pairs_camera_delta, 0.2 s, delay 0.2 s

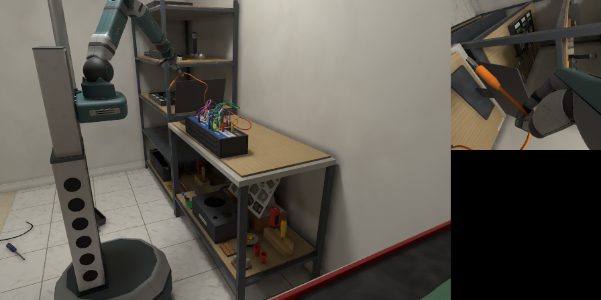R -264 -455 1796, 58 68 46, -31 -34 89, 0, tips 12 40 123, 17 49 124, 6 45 63. Base. Camera 1339, 0 -94 -35

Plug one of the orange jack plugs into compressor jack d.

position x=+29 y=+27 z=-60 rotation rx=+0.5 ry=+6.0 rz=+4.8 thumb thumb_x=+4 thumb_y=+8 thumb_z=-3 index index_x=+1 index_y=-7 index_z=-3 middle middle_x=+0 middle_y=+0 middle_z=+0 | base forward=+0 left=+0 turn_left=+0.0
